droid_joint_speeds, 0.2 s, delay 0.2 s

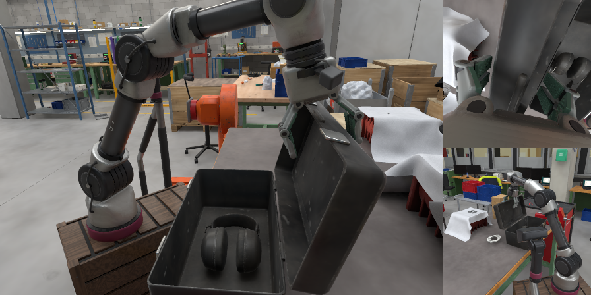R joints -28 26 55 5 85 71, 857 182 1268, 18 19 -96, -66 -71 -26, 96. Camera 1144 -241 1453, -76 53 -37, 58 81 -3

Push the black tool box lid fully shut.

[0.19, -0.60, 0.74, 0.20, -0.44, -0.25, 0.14]
